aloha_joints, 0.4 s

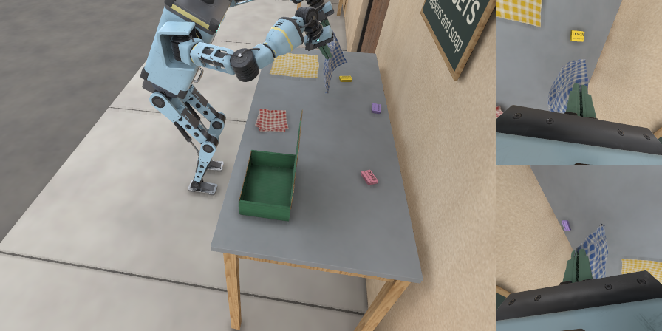R joints 121 33 -67 79 72 -83 -41, 690 -189 297, 54 18 -82, -84 14 -52, 2. L joints 135 13 -91 65 81 -76 -34, 699 54 296, 54 -8 -84, 84 4 54, 2. Torso joints 387. Base. Camera 554 -1558 973, -11 69 -71, 99 15 0
[2.362, 0.221, -1.589, 1.138, 1.406, -1.329, -0.602, 0.02, 2.104, 0.571, -1.161, 1.381, 1.251, -1.451, -0.724, 0.02, 0.387, 0.000, 0.000, 0.000]

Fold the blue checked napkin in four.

[2.359, 0.277, -1.640, 1.290, 1.370, -1.281, -0.489, 0.05, 2.054, 0.626, -1.171, 1.514, 1.203, -1.425, -0.648, 0.00, 0.387, 0.000, 0.000, 0.000]
